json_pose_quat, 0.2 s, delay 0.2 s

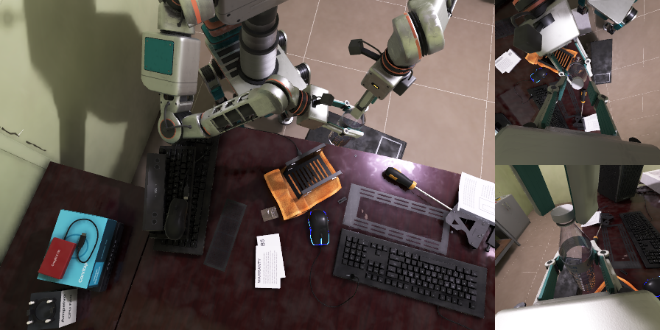R 586 -13 266, 53 73 -43, 81 -59 0, 55. L 580 -22 374, 0 0 -100, -27 96 0, 50. Camera 764 -463 1111, -25 14 -96, 49 87 0
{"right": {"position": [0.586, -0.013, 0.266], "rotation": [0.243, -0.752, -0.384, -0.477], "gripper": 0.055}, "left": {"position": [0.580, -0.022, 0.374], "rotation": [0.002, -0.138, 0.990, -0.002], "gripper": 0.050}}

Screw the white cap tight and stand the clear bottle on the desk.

{"right": {"position": [0.586, -0.013, 0.267], "rotation": [0.242, -0.752, -0.384, -0.478], "gripper": 0.051}, "left": {"position": [0.579, -0.018, 0.396], "rotation": [-0.003, -0.145, 0.989, -0.004], "gripper": 0.057}}
